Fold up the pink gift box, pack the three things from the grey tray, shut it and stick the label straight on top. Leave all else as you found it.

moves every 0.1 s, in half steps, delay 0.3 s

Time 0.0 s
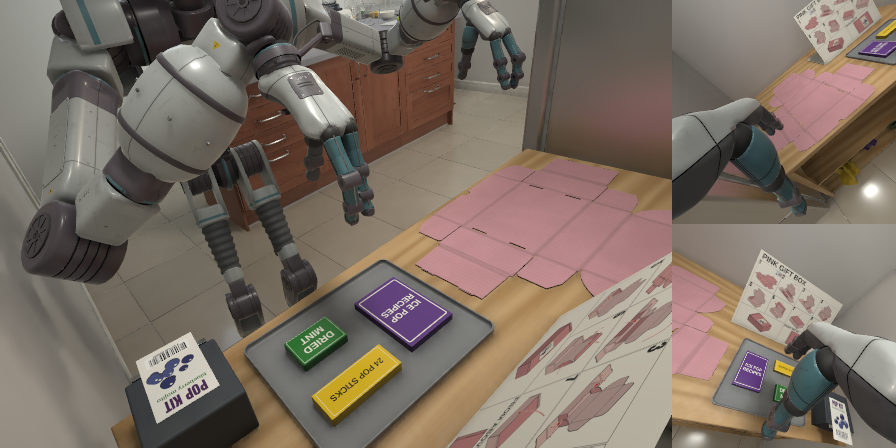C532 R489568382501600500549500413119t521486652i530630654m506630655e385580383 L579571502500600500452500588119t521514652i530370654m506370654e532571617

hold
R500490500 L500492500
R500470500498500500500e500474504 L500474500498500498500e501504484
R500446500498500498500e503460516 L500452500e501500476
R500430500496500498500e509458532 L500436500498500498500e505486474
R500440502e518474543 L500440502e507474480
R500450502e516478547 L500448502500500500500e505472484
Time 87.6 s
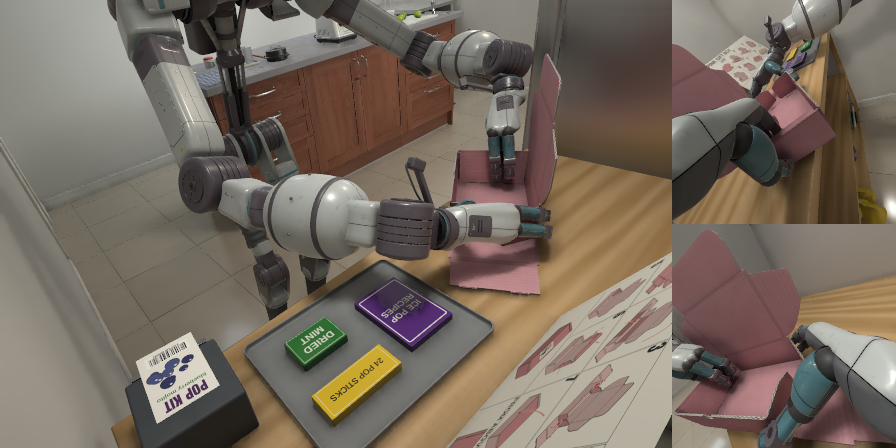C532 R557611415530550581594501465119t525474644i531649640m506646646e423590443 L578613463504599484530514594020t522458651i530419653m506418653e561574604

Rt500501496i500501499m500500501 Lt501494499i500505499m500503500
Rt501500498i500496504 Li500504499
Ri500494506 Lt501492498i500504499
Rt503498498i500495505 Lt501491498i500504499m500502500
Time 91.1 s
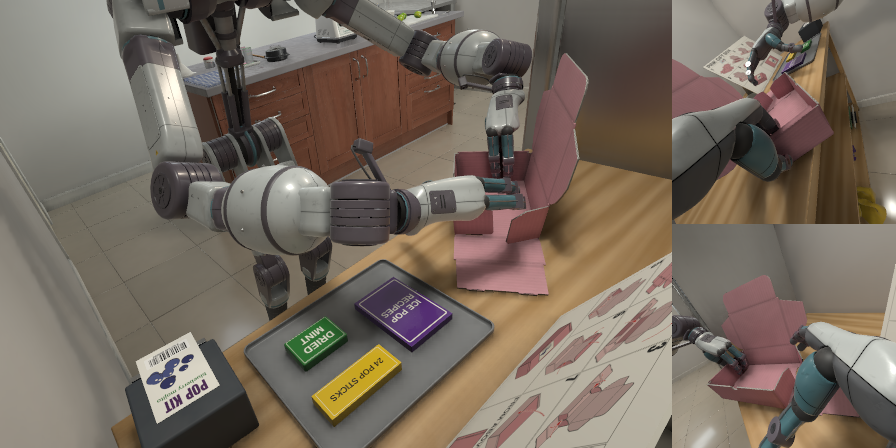C532 R540596409526559576597484480119t521467640i530650640m506649643e411588436 L578613464504599484530514594005t523452651i530427654m506427654e560574605

R487456515477476481500t500503502i500496503m500497503 L502500498t503485495m500505498
R501472522475474481500t500504503 L506500496
R513484528475474479500t500505503i500497502m500498502 L508500492
R517492531475476479500t500504502i500498501m500498501 L508500492
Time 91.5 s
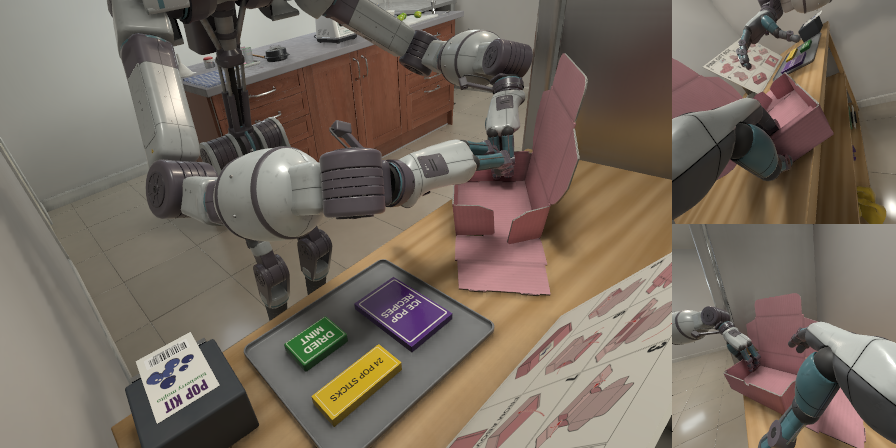C532 R535586411524569569595467500119t521469642i530644645m506644646e410586434 L578613464504599484530514594004t522452652i530427654m506428654e561574605

R517494531475476479500t500504502 L508500490
R515490531475476479500t500504501i500496502m500497501 L508500492
R515492531475476479500t500498499i500500501m500499501 L508500492
R515492531475476481500t500501501i500498502m500498502 L508500492
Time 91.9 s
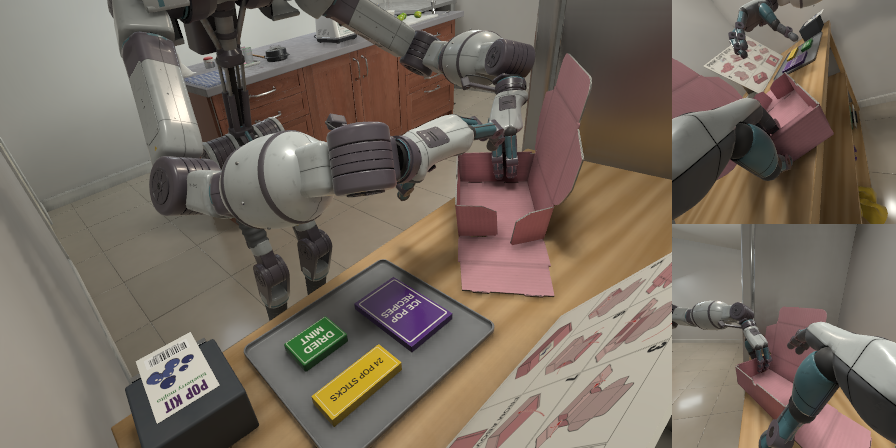C532 R536582416524577560587456522119t521474645i530641647m506642648e413585433 L579613463504599484530514594004t523452652i530428654m506428654e561574604

R517492531475476481500t500502502i500498502m500497502 L508500490
R517492531475476479500 L508500490
R515494531475476479500i500497501m500498500 L508500492
R515494531475476479500t500505501i500494502m500496501 L508500492
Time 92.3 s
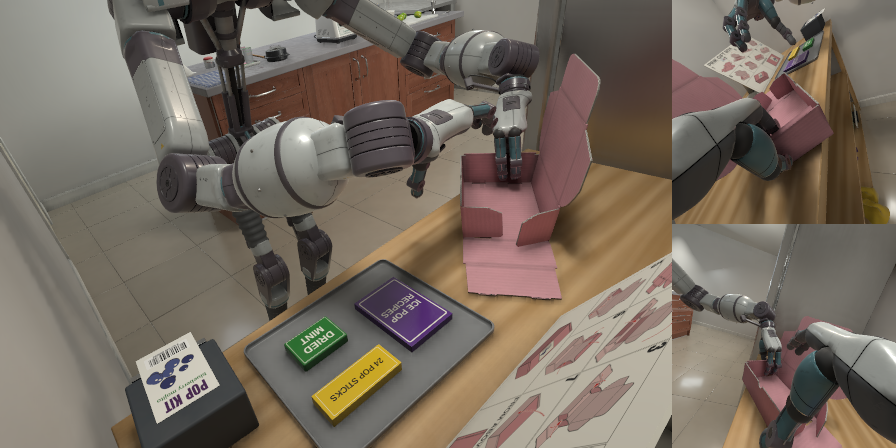C532 R539581422526583549574450544119t521475645i530640648m506640649e418584434 L581613461504599484530514594004t523452652i530427654m506428654e561574601

R515492531475478479500t500502501i500497501m500498501 L508500492
R515492531475478479500m500501500 L508500490
R515492531475476479500t500505502i500497501m500499500 L508500490
R515492529475476479500t500501500i500500501m500499501 L508500490
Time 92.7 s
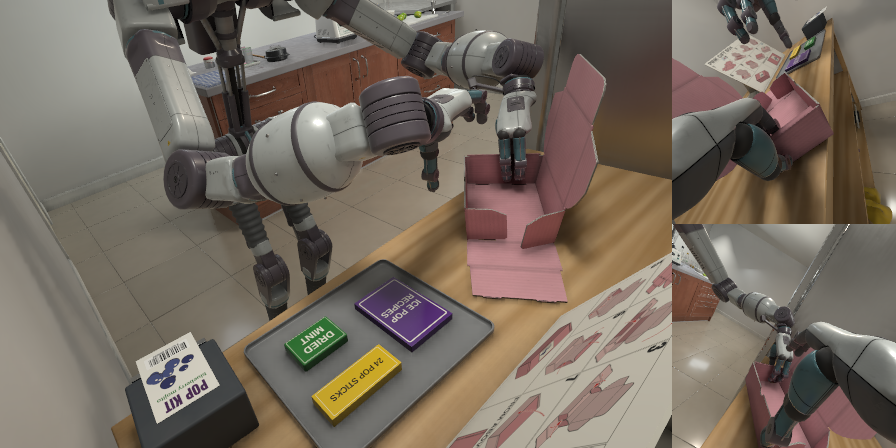C532 R543579428532586539558450565119t521479648i530635650m506636651e422583434 L582613459504599484530514594004t523452652i530427654m506428654e561574599

R513494526479480483500t500501500i500501500m500499500 L508500492
R507498514488488490500t500507502i500496501m500498501
Rt500500501i500499500m500499501
Rt500501500i500497501m500499500
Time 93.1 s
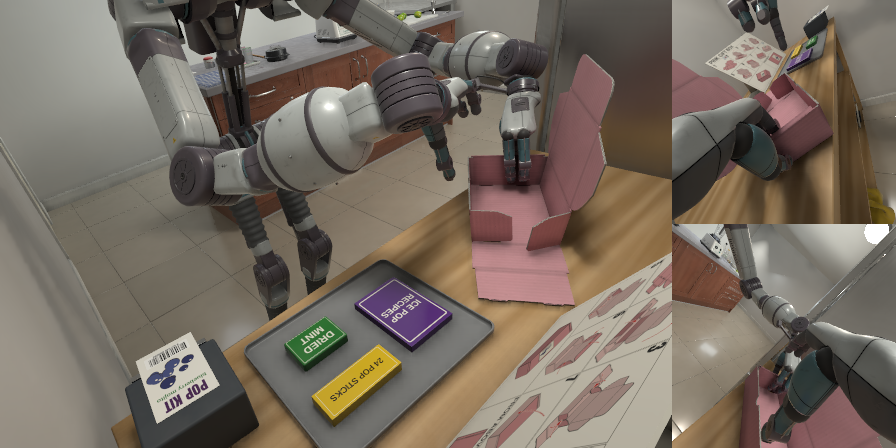C532 R546578434540587529538455581119t521484650i530632652m506635651e425582435 L584613457504599484530514594004t523452652i530427654m506428654e562574597

Rt500505501i500495502m500497501
Rt500498499i500502499m500501500
Rt500502501i500501500m500499501 Lt502484494i499509497
Rt500495499i500505498m500501500
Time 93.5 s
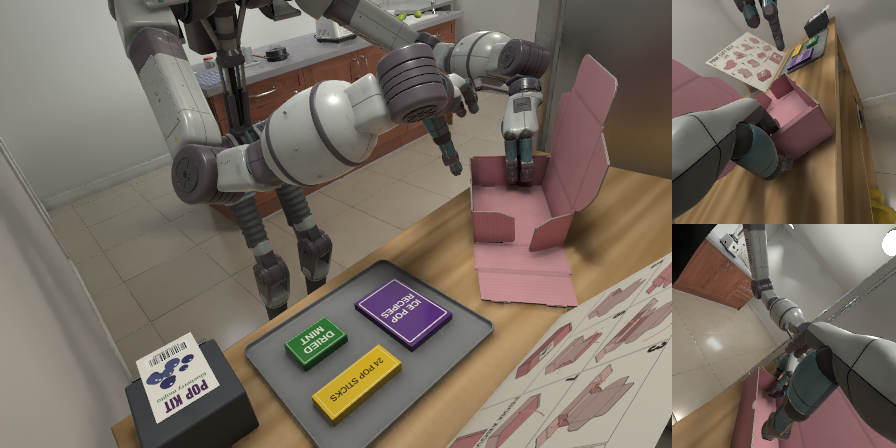C532 R547578435542587526532459585119t521485650i530631652m506634652e426581435 L585613457504599484530514594004t523452652i530427654m506428654e562574596

R498500502 L500500502
hold
hold
hold
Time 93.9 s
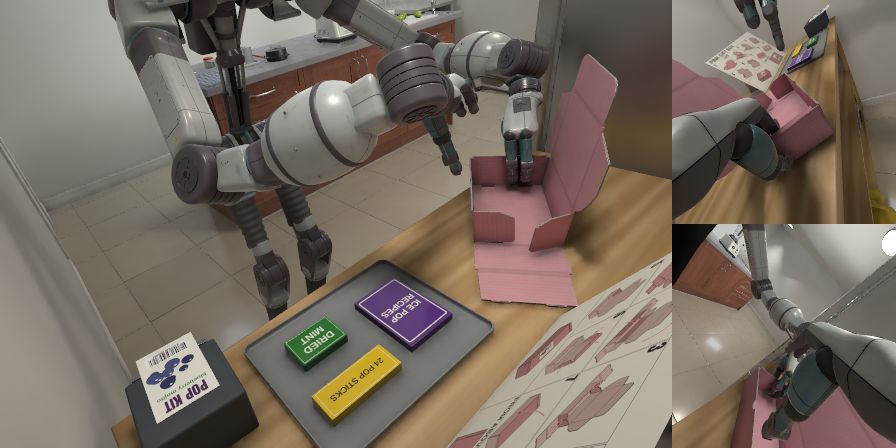C532 R547577435542587526532458585119t521486651i530631652m506633653e426581435 L585613457504599484530514594004t522452652i529427654m506428654e562574596

Rt503501501i500502500
Rt531518504i502512495m500507500
Rt566556494i504522488m500520496
Rt573593471i506532478m500539487
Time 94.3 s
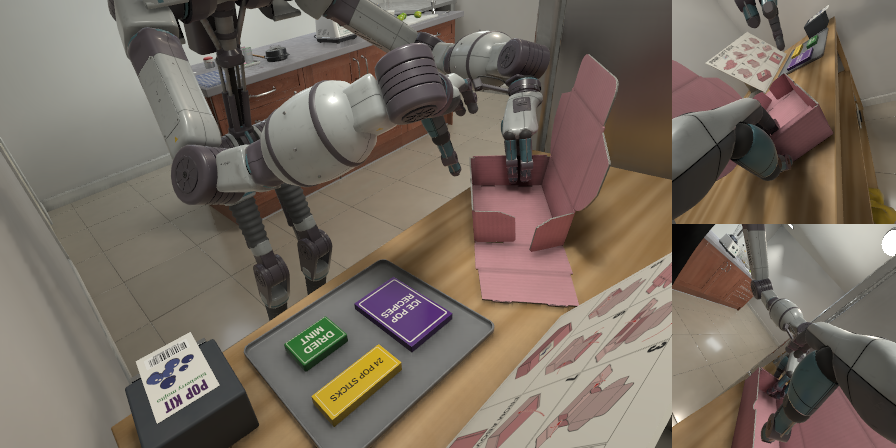C532 R547577435542587526532458585119t521483650i530633651m506633653e425582435 L585613457504599484530514594004t522452652i529427654m506428654e562574596

Rt538613447i506530476m500543479
Rt493595447i504520483m501531481
Rt475556467i502510490m501515488
Rt487518488i501501499
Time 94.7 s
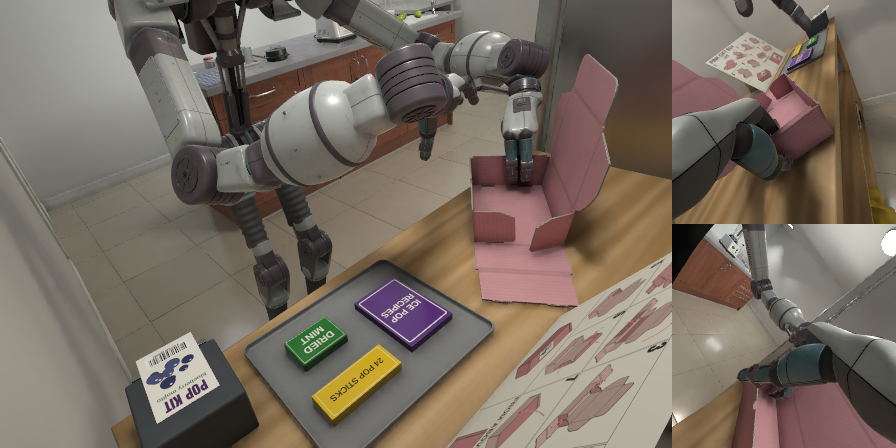C532 R547577435542587526532458585092t597549637i534660636m506663646e425582435 L585613457504599484530514594004t522452652i529427654m506428654e562574596

Rt497497505i498460522m500482513
Rt495483518i495401512m500415523
Rt482472526i493384466m501371483
Rt468466524i495420435m501390439
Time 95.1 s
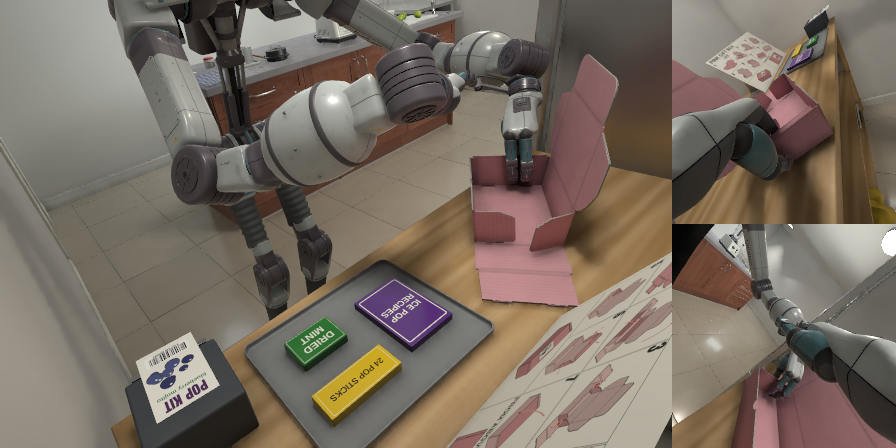C532 R547577435542587526532458585037t582622594i537673624m507685630e425582435 L585613457504599484530514594004t522452652i529427654m506428654e562574596

Rt472477513
Rt482485506
Ri500501494m500499491
Rt498498500m500500492
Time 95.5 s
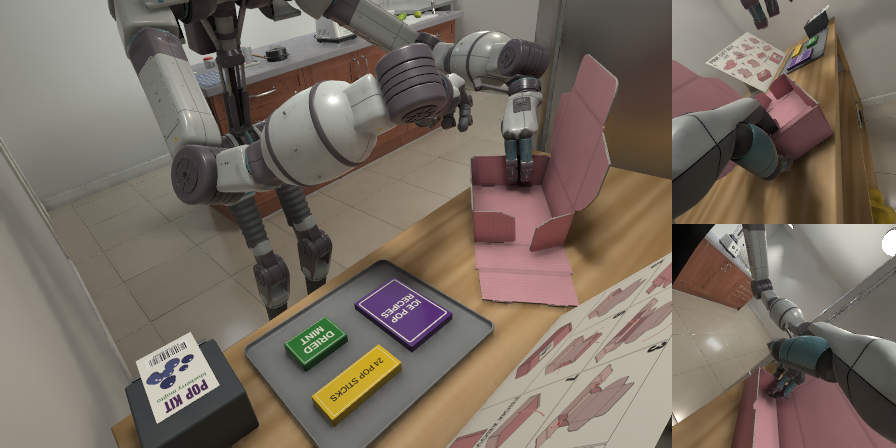C532 R547578435542587526532458585000t559591623i530552592m508552605e425582435 L585613457504599484530514594004t522452652i529427654m506428654e562574596

R508508508498498498500t499499500m500501493
R529528529492490492500t499498501m500501495e512496502
R550548550485482487500t499498501e516488497
R560556560481480485500e526492505
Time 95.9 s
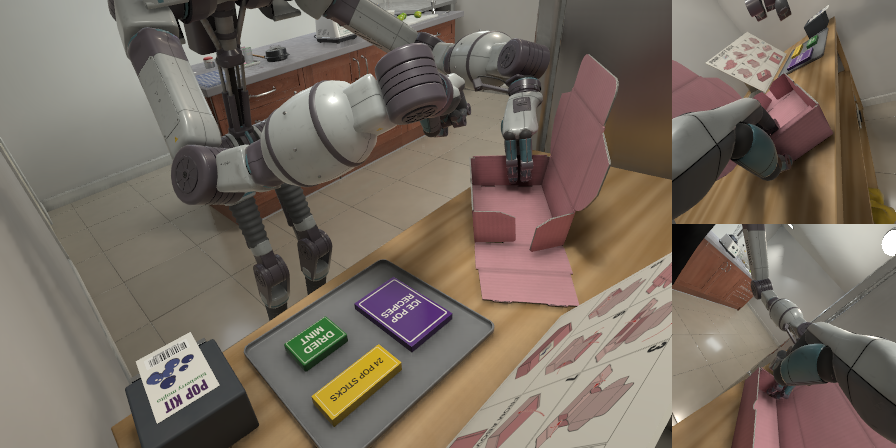C532 R547578435542587526532458585000t548582625i530552580m508549583e425582435 L585613457504599484530514594004t522452652i529427654m506428654e562574596

R560556560481480485500t498500500
R558556560481480485500
R558552560483484487500 L500498500
R560546564490492490500
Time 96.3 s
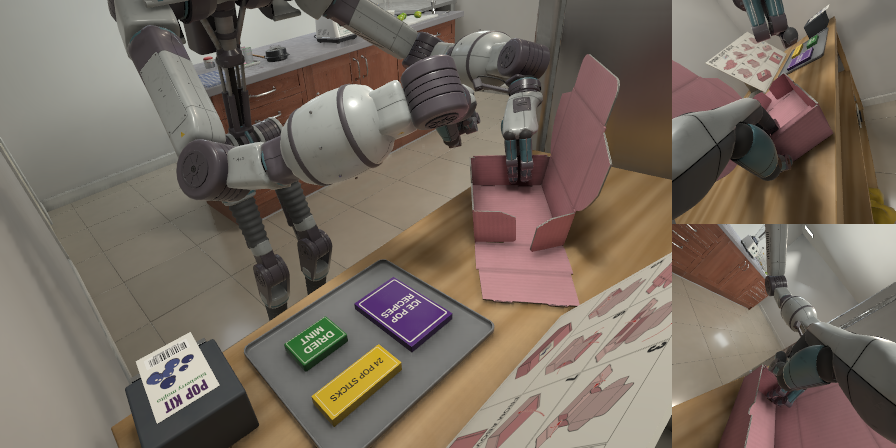C532 R557587445547585523519465592000t549580627i530553580m508550580e429580435 L585613457504599484530514594004t522452652i529427654m506428654e562574596

R556540558496496496500
R541526539t498500499
R525516515
R510514502
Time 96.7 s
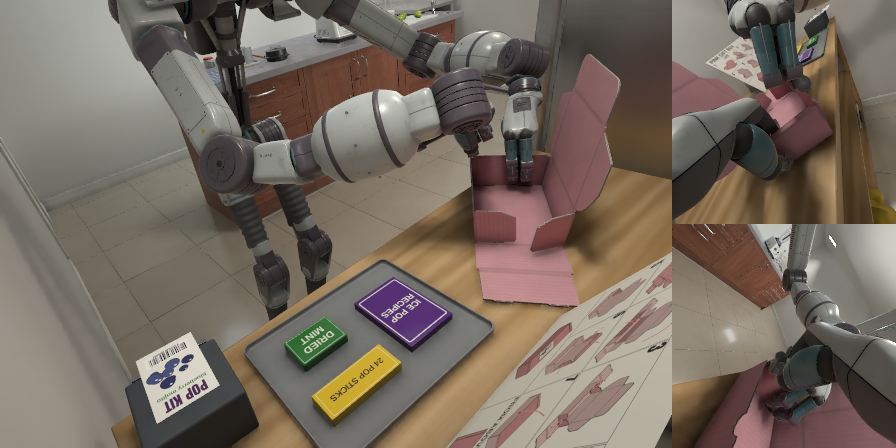C532 R570597458552583520507472596000t549579627i530553580m508550580e438581442 L584613457504599484530514594004t522452652i529427654m506428654e562574596

R502514496
R498514496
R500516494
R500520494
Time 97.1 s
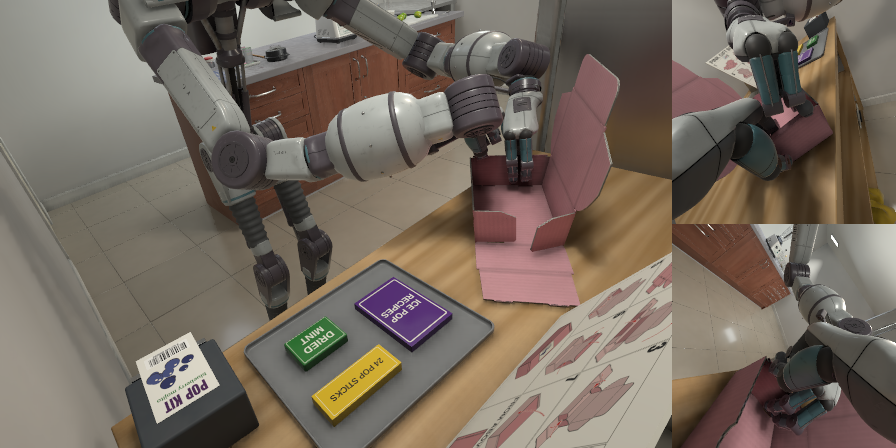C532 R574601461551583520507473596000t548579626i530553580m508550580e443581446 L585613457504599484530514594004t522452652i529427654m506428654e562574596

R500524494t499499503
R500528494t499498504i499500500 Lt502482493i500511496m501506498
R500532494 Lt503479491i500513495m501507497
R500536492t499496505i499500500 Lt503477490i500515494m501508496
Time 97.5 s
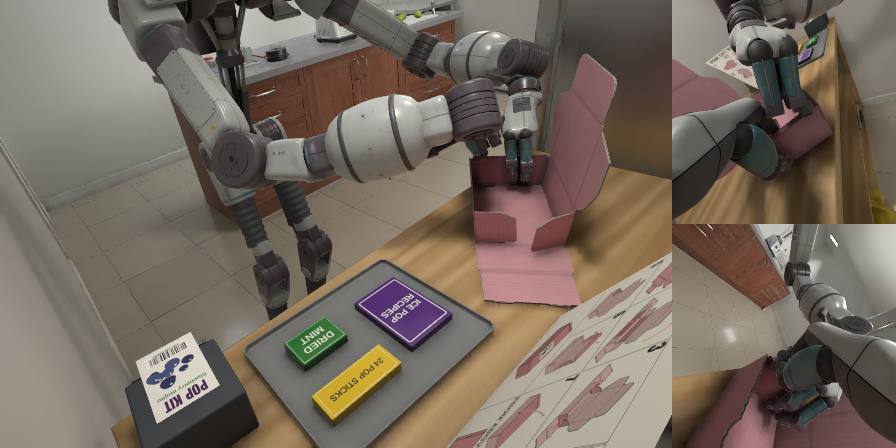C532 R574602460551583521507472596000t547582623i530553579m508550580e443581446 L584613457504599484530514594004t522452652i529427654m506427654e562574596

R500540492t499496506
R500544492t499495507i500500499
R500548492t499494508 Lt503482493i500514496m500508497
R500548492t499493509i499499500 Lt503484494i500512496m500507497
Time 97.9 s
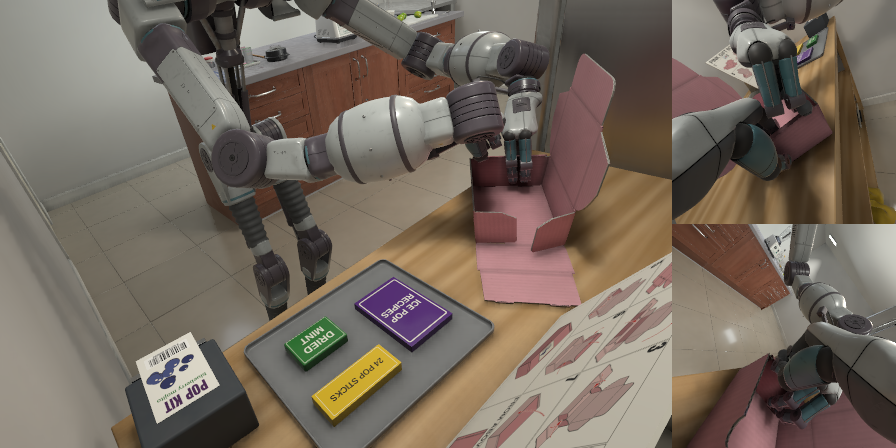C532 R574602459550584521507472596000t546583622i529555579m508550580e444581446 L584614457504599484530514594004t522450651i529426654m506427654e561574596

Rt499491510 Lt502491497i500507498m500504498
Rt500490511i499499499 Lt500498499i500502499m500501499
Rt500489513 Lt500499500i500500499
Rt500488513 Lt501500500m501500500
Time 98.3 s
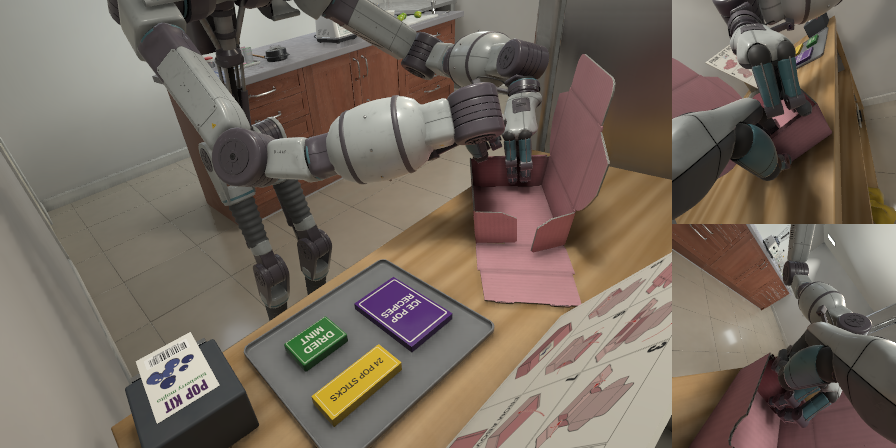C532 R574603459549584522508471595000t546584622i530557579m508550580e444580446 L584614457504599484530514594004t522450651i529426655m506426655e561574596

Rt500487514 Lt501500500i500500499
Rt500486515i499499498 Lt501500500m500499500
Rt500485515 Lt501501499i500499500m500498499
Rt500484515i498499498
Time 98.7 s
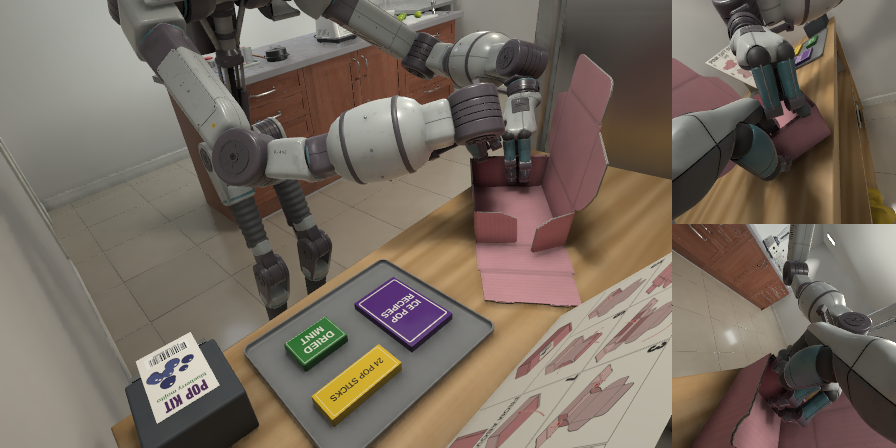C532 R574603459549584522508471595000t546584623i530557579m508550580e444580446 L584614458504599484530514594007t521452652i529424654m506425655e561575596

Rt501483515 Lt501501499
Rt501482515i498500498 Lt500501500m500501500
Ri499501497 Lm500501500
Rt501481515
Rt502480516i499500497
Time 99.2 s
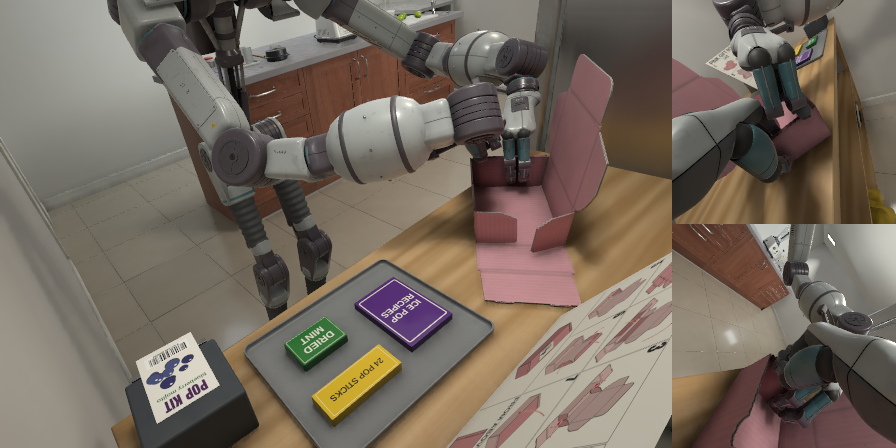C532 R574603459549584522508471595000t546584625i528558579m508550580e444581446 L584613458504599484530514594010t522453651i529423654m506423654e562574596

Rt502479516i499499497 Lt500499500
Ri499499497
Rt503478516i499499496
Rt503477516 L510506492
Ri499499496
Rt504476517 L510508492
Rt504475517 L508506494i500501500
Rt505475517
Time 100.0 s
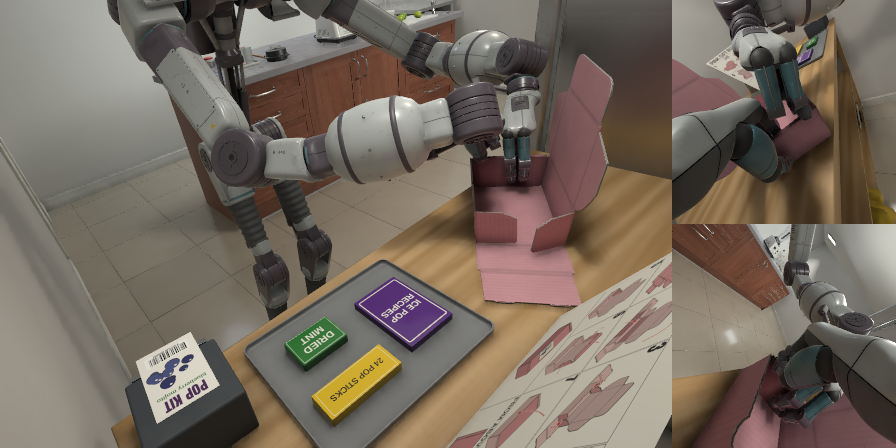C532 R573603459549584521508471595000t545584625i528560576m508550580e444581446 L584613457504599484530514594009t522453651i529423654m506424654e562574596

Rt505474517
R506546492 Lt499500500i500501500
R506538496t506473517
R506528502
R504518506t506473516
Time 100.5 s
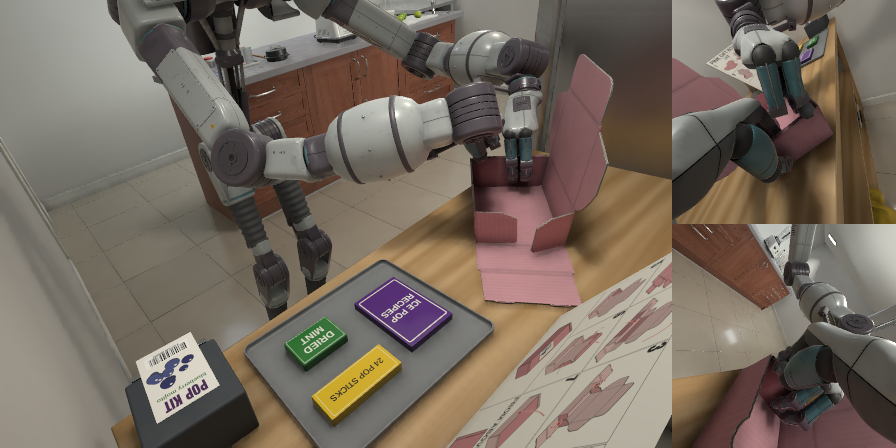C532 R573603459550584521508471596000t545583625i527560574m508550580e444581446 L584613457504599484530514594009t522453651i529424654m506424654e562574596

R504510510t506474515
R500504510t505477512i501499500 Lt499499500
R496500508t504481509i501499501 Lt499498500
R486500505t502484507i501498502
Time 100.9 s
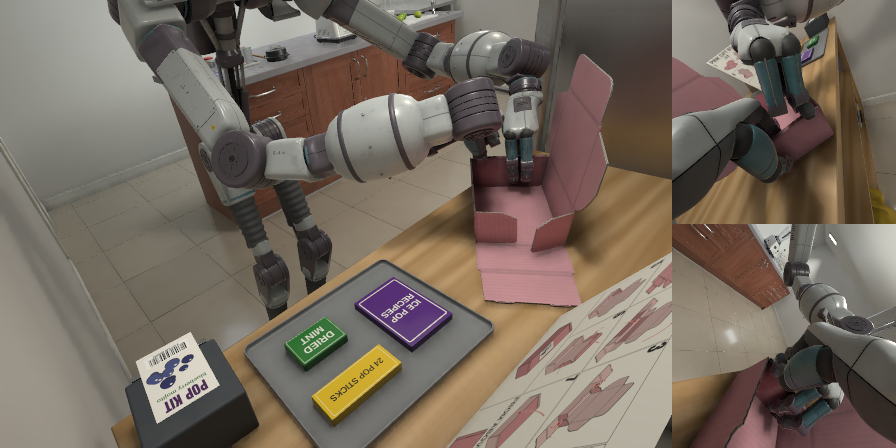C532 R574601461550584521508472596000t547577630i527559573m508550580e443581446 L585613457504599484530514594010t522454651i529425654m506424654e562574596

R480496503t502491503i501496504 Lt500499499i500499500m500499500
R480500501t501497500i501496504 Lt500506500i500495500m500495500
Rt501503497i501497503 Lt500513501i500492500m500493500
Rt499509494 Lt500513502
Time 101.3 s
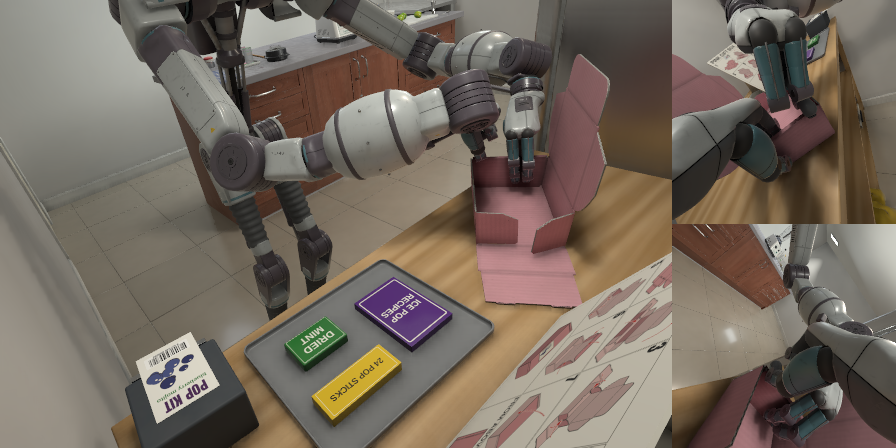C532 R572599463551584520507473596000t548562637i528557574m508550580e442582446 L585613456504599484530514594009t521453652i529424655m506424654e562574596

Rt498514492i501499501 Li500497500
Rt498514493
R500504500
Rt499507496i500499501
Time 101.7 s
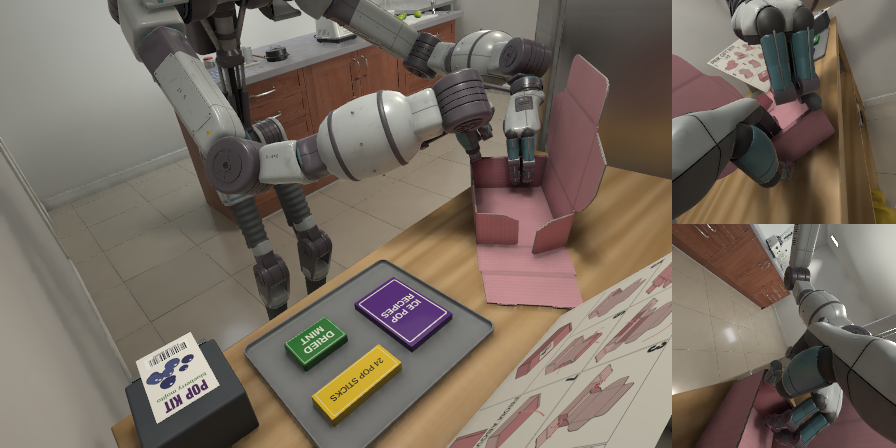C532 R570598463552583520507473596000t549565634i529553578m508550580e439584445 L585613456504599484530514594028t521465653i530417655m506417654e562574595

Rt499504498
Rt499504498
hold
hold
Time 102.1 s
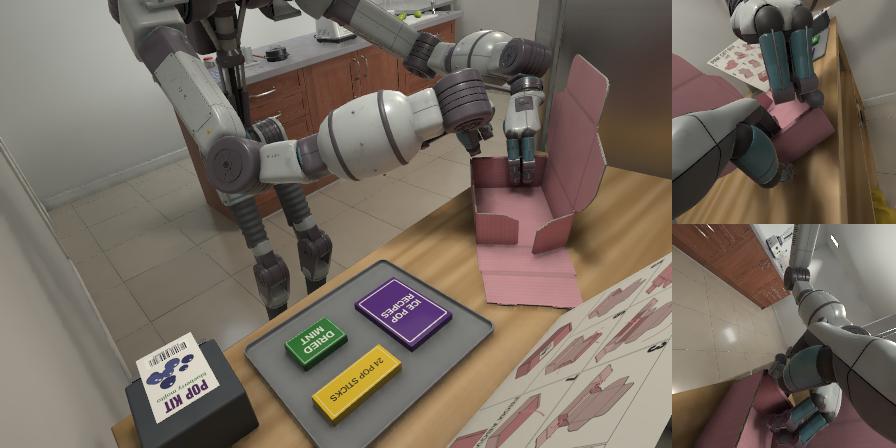C532 R571598463552583520507473596000t547577628i530552579m508550580e440583445 L585613456504599484530514594030t521467653i530417655m506417654e562574595

hold
hold
R498506502 L496504502
R498508502 L494506504
L494506506
R500504500
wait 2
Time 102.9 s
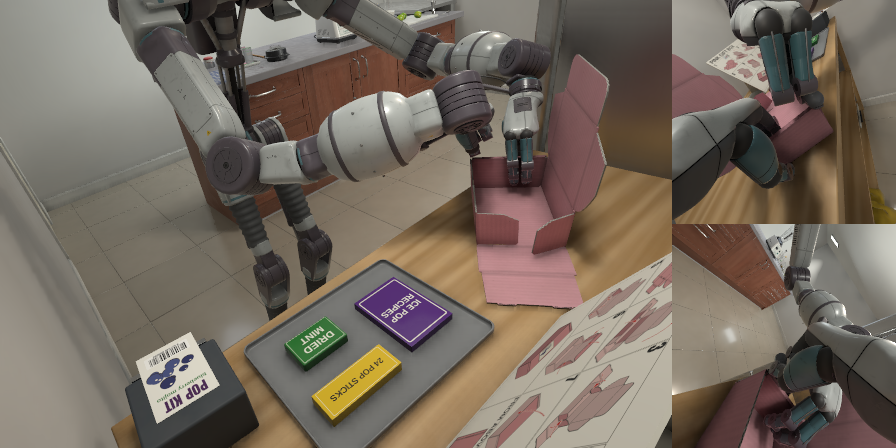C532 R570599463552583520507473596000t547577628i530552579m508550580e439584446 L585614457504599484530514594030t521467653i530417655m506417654e562574596

R496500496
R475482477 L498500500500498500500
R454460452 L498500498500496500500t500499500i500501500m499501500
R442450434 L496498498500494500500t501497500i500502500
R443450428e460480455 L496500498500494500500t500499500i500501500
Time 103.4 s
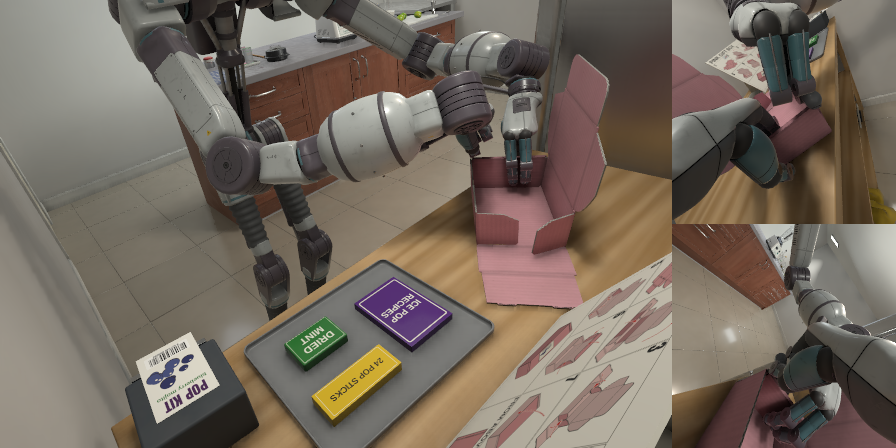C532 R570599463552583520507473596000t547577628i530552579m508550580e439584446 L584614457504599484530514594030t521467653i530417655m506417654e562574597

R447454426e464476455 L498500500500494500500t500498500i500501500
R451454426 L500500500500494500500t500501500m500501500
R451456426 L500498500500494500500t500498500i500502500
R451460430502502502500 L496492498500494500500t500496499i500503499
